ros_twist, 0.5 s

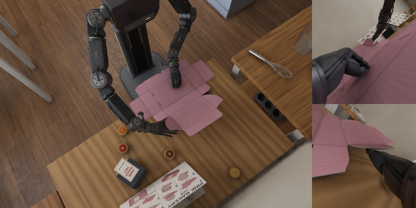R 656 -178 794, 20 29 -94, 54 76 35, 24, tips 44 88 63, 23 121 81, 3 129 86, -14 122 82, -33 103 72. L 448 21 789, 61 -29 -73, -66 31 -68, 0, tips 10 -42 101, 20 -41 105, 2 -46 107, -11 -42 103, -24 -40 92. Base. Camera 1004 -301 2122, -36 12 -93, 50 86 -9

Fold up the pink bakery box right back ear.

right_twist: {linear: {x: -0.111, y: 0.024, z: 0.056}, angular: {x: 0.04, y: -0.03, z: 0.46}}
right_gripper: {position: 0.024}
right_thumb: {thumb_x: -0.002, thumb_y: 0.001, thumb_z: 0.000}
right_index: {index_x: 0.000, index_y: 0.000, index_z: 0.000}
right_middle: {middle_x: 0.000, middle_y: 0.000, middle_z: 0.000}
right_ring: {ring_x: 0.000, ring_y: 0.000, ring_z: 0.000}
right_little: {little_x: 0.000, little_y: 0.000, little_z: 0.000}
left_twist: {linear: {x: 0.000, y: 0.000, z: 0.000}, angular: {x: 0.00, y: 0.00, z: 0.00}}
left_gripper: {position: 0.000}
left_thumb: {thumb_x: 0.002, thumb_y: -0.001, thumb_z: 0.002}
left_index: {index_x: -0.003, index_y: 0.002, index_z: -0.001}
left_middle: {middle_x: 0.000, middle_y: 0.000, middle_z: 0.000}
left_ring: {ring_x: 0.000, ring_y: 0.000, ring_z: 0.000}
left_little: {little_x: 0.000, little_y: 0.000, little_z: 0.000}
cmd_vel: {linear: {x: 0.000, y: 0.000}, angular: {z: 0.000}}
